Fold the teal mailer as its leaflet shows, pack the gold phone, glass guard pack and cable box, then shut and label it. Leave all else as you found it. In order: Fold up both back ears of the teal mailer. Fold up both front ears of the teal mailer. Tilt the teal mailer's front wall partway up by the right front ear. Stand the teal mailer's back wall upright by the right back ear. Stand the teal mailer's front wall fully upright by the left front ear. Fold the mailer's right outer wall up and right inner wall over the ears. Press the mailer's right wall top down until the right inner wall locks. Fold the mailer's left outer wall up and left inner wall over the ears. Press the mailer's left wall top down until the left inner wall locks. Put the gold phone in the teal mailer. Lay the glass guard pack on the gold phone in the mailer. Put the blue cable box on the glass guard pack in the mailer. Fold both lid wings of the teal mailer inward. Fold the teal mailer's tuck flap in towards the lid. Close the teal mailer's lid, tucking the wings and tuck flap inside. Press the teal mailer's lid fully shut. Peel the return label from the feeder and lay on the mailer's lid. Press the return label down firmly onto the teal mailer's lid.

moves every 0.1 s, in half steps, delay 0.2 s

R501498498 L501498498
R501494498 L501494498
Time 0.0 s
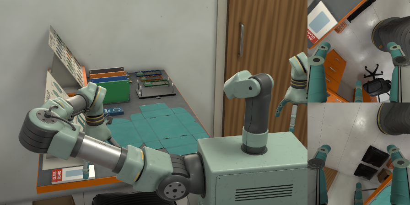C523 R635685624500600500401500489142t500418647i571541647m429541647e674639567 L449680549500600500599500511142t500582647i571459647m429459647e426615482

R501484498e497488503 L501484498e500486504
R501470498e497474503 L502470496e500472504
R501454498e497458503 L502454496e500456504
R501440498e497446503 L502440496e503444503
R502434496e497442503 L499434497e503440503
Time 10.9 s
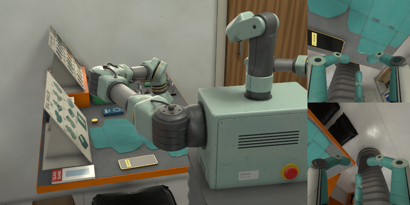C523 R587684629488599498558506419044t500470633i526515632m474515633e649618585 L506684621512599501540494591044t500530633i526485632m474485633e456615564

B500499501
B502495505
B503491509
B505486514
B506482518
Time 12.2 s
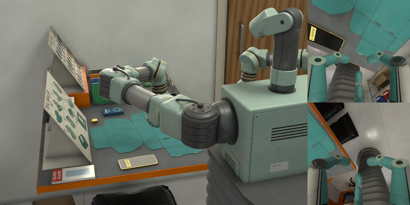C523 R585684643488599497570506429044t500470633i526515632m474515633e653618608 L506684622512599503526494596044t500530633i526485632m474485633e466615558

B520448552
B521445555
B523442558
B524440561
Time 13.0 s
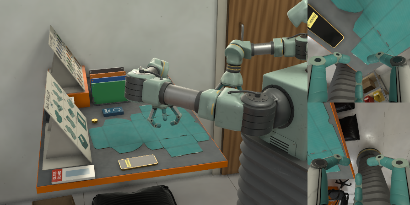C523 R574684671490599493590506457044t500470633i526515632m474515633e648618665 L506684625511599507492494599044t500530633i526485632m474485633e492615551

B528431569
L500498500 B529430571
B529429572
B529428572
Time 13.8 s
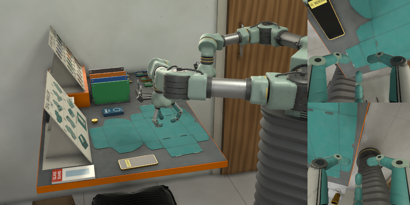C523 R551684696494599489600506494044t500470633i526515632m474515633e624618716 L506684628507599510455494589044t500530633i526485632m474485633e518615554

B528430571
B528431570
B527432568
B527434566
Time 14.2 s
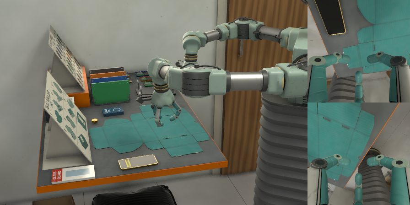C523 R532684707496599488598506518044t500470633i526515632m474515633e596618745 L505684630504599512435494576044t500530633i526485632m474485633e536615561

B526436564
B525437563
B524439561
B523442558
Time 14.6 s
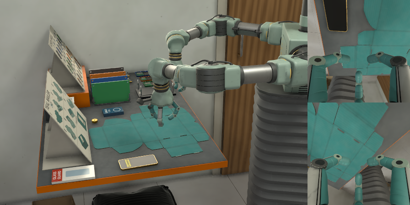C523 R516684712499599488593506536044t500470633i526515632m474515633e571618761 L503684631502599512422494562044t500530633i526485632m474485633e547615569

B521446555
B520448552
B518451549
B517454545
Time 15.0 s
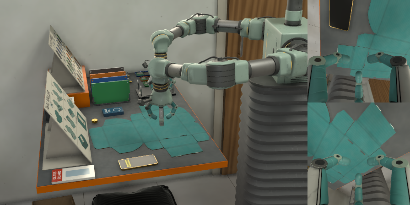C523 R502684713500599487587506550044t500470633i526515632m474515633e553618769 L502684632500599512413494549044t500530633i526485632m474485633e554615576

B516458542
B515462538
B513466534
B511470530
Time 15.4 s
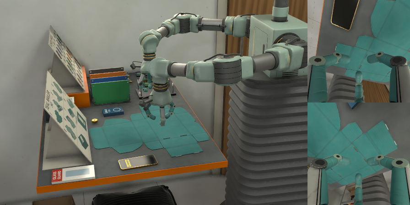C523 R490684713502599488579506561044t500470633i526515632m474515633e532618776 L501684632498599512407494537044t500530633i526485632m474485633e560615584

B509473526
B508478522
B506482518
B505486514
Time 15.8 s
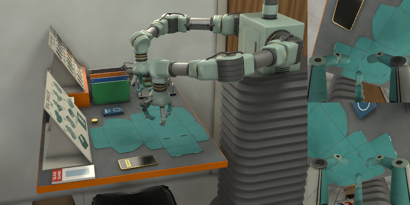C523 R482684712503599488573506568044t500470633i526515632m474515633e518618778 L500684632498599512404494528044t500530633i526485632m474485633e563615589

B503491509
B502496505
hold
hold
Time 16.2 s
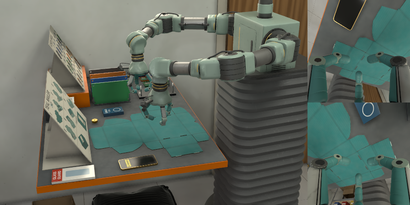C523 R478684711504599488570506571044t500470633i526515632m474515633e511618779 L500684632497599512403494524044t500530633i526485632m474485633e565615592

hold
hold
hold
R495534506 L497534507
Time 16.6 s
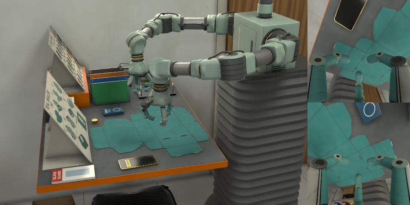C523 R478684710504599488570506571044t500470633i526515632m474515633e511618779 L500684631497599512403494524044t500530633i526485632m474485633e565615592

R489570510 L491568511
R485602513 L488600517
R483612514500498500500 L484608517
R485614513 L486610518499498502500
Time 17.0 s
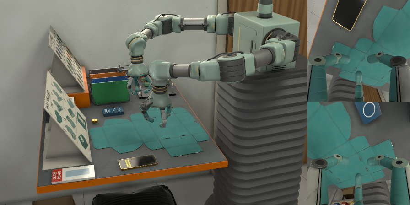C523 R477690711504599488570506571044t500470633i526515632m474515633e511623778 L499691633497599512403494524044t500530633i526485632m474485633e563620594

R487606514 L489604515
R493576510 L495574511
L499540506
hold
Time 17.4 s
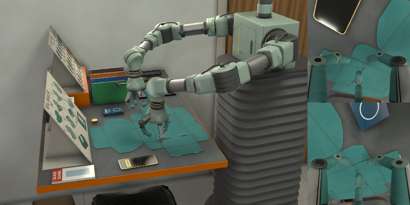C523 R474709713504599488569505572044t500470633i526515632m474515633e512633776 L497709635497599512403494523044t500530633i526485632m474485633e560631599

hold
hold
hold
hold
